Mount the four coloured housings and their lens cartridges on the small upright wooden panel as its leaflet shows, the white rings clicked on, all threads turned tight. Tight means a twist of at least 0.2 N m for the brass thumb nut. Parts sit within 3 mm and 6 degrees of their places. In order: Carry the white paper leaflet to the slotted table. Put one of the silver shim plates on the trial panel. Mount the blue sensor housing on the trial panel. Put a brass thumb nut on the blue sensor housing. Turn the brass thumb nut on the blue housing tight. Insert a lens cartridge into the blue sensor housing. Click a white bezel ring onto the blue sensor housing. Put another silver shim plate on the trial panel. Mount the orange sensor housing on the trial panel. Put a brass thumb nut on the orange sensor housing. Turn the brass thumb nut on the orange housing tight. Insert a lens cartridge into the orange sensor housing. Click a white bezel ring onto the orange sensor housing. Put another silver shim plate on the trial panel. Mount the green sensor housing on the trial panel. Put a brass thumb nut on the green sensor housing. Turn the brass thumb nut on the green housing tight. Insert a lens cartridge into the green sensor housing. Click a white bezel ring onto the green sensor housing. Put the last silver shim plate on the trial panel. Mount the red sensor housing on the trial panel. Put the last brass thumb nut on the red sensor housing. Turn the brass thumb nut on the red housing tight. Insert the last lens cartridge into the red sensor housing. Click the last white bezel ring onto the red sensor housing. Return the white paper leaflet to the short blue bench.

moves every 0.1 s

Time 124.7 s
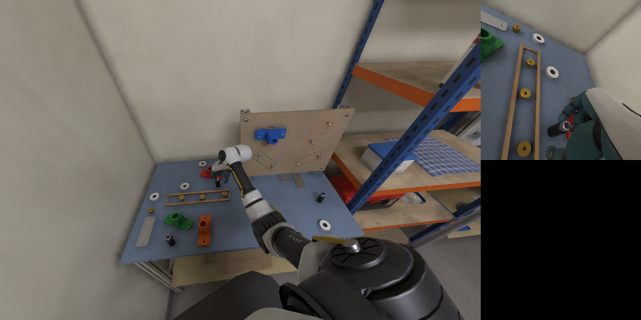C542 R473649385500600500407500537024t515519625i515574625m506543574r490540566l478539560e521615304 E470542

B500501501
B503505511
B507514528
B511522545
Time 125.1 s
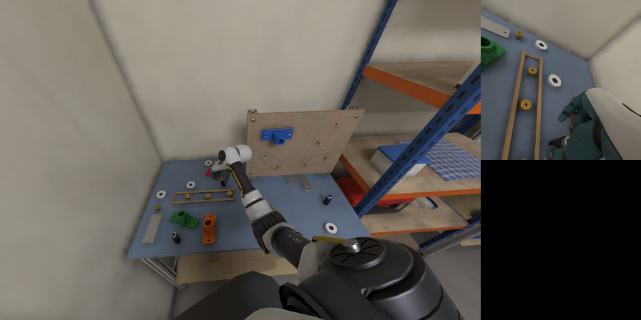C542 R471649385499600500407499537024t515519625i515574625m506543574r490540566l478539560e520615304 E470542

B513528556
B514528557
B512524549
B508516532
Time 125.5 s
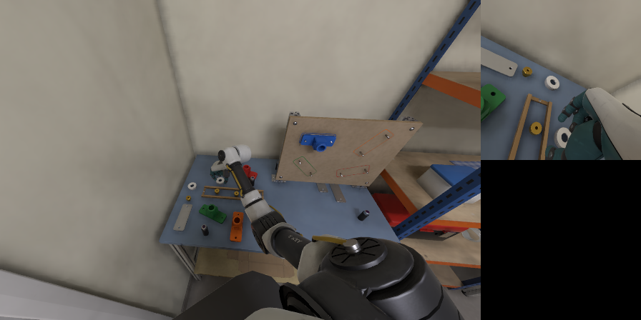C542 R473649385500600500407500537024t515520625i515574625m506543574r490540566l478539560e525615304 E470542

hold
hold
hold
hold
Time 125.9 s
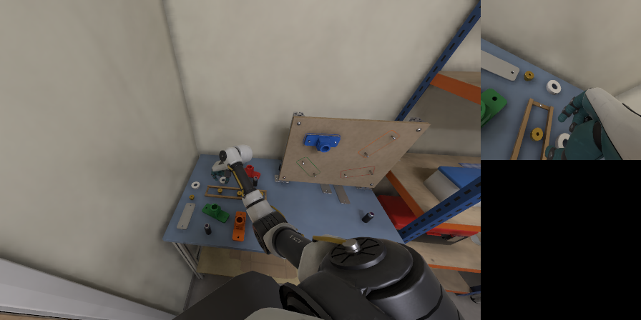C542 R473649385499600500407499537024t515520625i515574625m506543574r490540566l478539560e520615304 E470542

hold
hold
hold
hold
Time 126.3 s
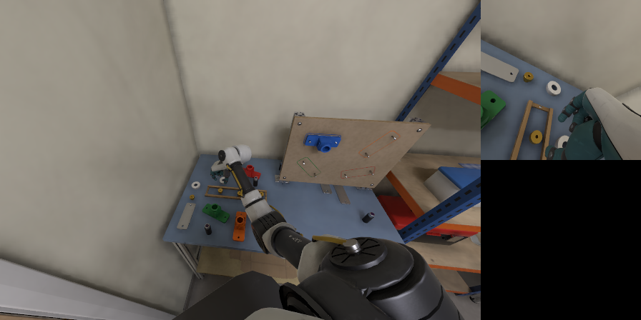C542 R473649385500600500407500537024t515520625i515574625m506543574r490540566l478539560e521615304 E470542

hold
R501498499
hold
R498500498
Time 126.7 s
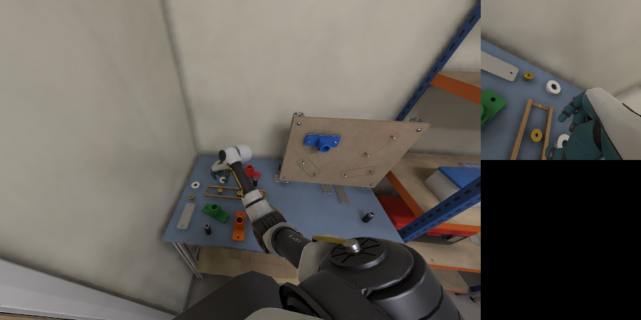C542 R473649385500600500407500537024t515520625i515574625m506543574r490540566l478539560e520615304 E470542

R496505495
R496509493
R497506495
hold
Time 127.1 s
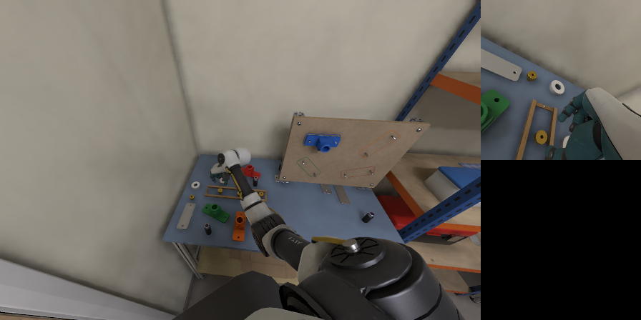C542 R472652384500600500407500537024t515520625i515574625m506543574r490540566l478539560e520616303 E470542

R499498499
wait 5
R500498498
hold
R500498498
hold
hold
R498515500
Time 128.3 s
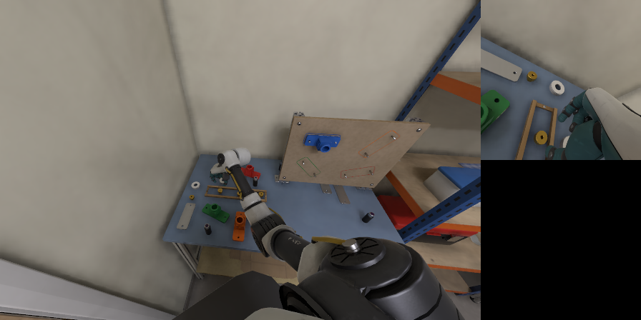C542 R472652383500600500407500537024t515520625i515574625m506543574r490540566l478539560e520616303 E470542

R496531502500500499500
R496539502
R497533501
R500524499
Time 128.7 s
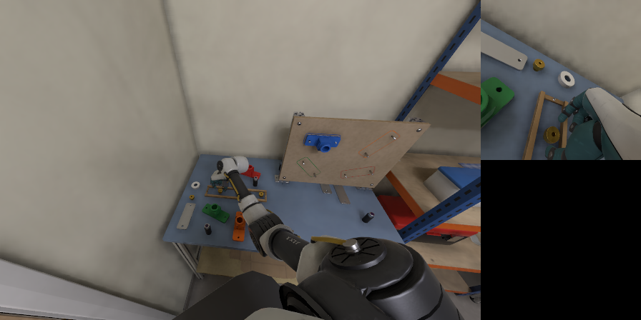C542 R470667384501600500407501537024t515520625i515574625m506543574r490540566l478539560e518615303 E470542

R500515498
hold
hold
hold
R500499499t500507500i500496500
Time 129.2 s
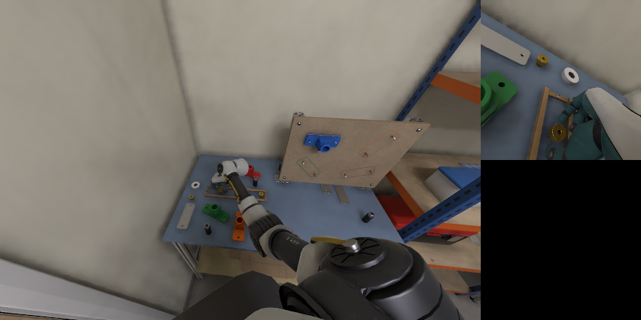C542 R471669384501600500407500537024t515520625i515574625m506543574r490540566l478539560e518615303 E470542

hold
Rt500506500i500496500
Rt500505500i500496500
Rt500505500i500496500
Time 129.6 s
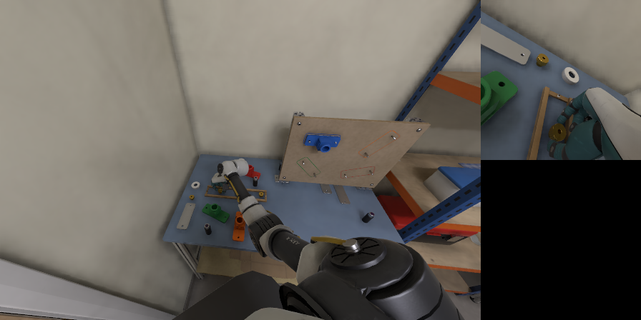C542 R471670384501600500407500537013t516528625i516569625m506543574r490540566l478539560e518615303 E470542

Rt499505500i499496500
Rt499505500i499496500
Rt500501500i500499500
Rt501509497i501491498m500500499r500500499l501500499
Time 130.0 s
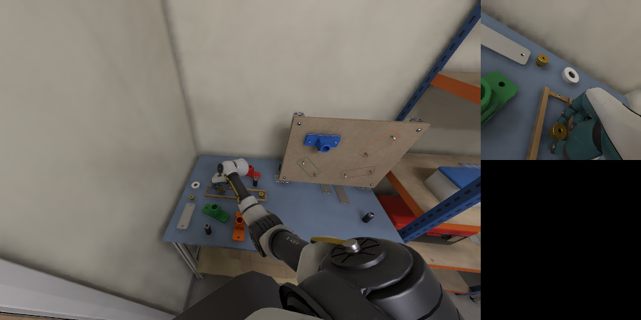C542 R471670384501600500407500537010t515530625i515568626m506543574r490540566l478539560e518615303 E470542

Rt502518493i503482494m500500497r500500497l501500497
Rt503524491i504476492
Rt502522492m500500497r500500497l501500497
Rt502522492i503477492m500500497r500500497l501500497
